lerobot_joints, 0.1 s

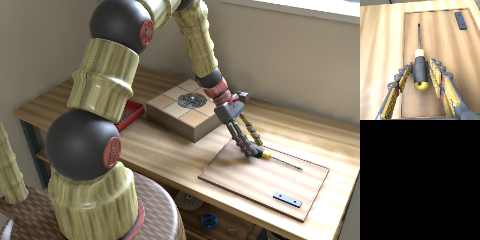R joints -11 47 29 76 -54 51 -36, 651 -60 39, 1 -64 -77, -100 -1 -1, 50. Torso joints 323. Base. Camera -290 -450 849, 66 48 -57, 57 -82 -3
{"j1.pos": -10.6, "j2.pos": 46.9, "j3.pos": 28.9, "j4.pos": 76.0, "j5.pos": -54.2, "j6.pos": 50.8, "j7.pos": -35.6, "grip.pos": 38, "t1.pos": 322.9, "forward.pos": 0.0, "left.pos": 0.0, "turn_left.pos": 0.0}

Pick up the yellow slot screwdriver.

{"j1.pos": -10.7, "j2.pos": 47.0, "j3.pos": 28.8, "j4.pos": 75.9, "j5.pos": -54.2, "j6.pos": 50.8, "j7.pos": -35.6, "grip.pos": 22, "t1.pos": 322.8, "forward.pos": 0.0, "left.pos": 0.0, "turn_left.pos": 0.0}
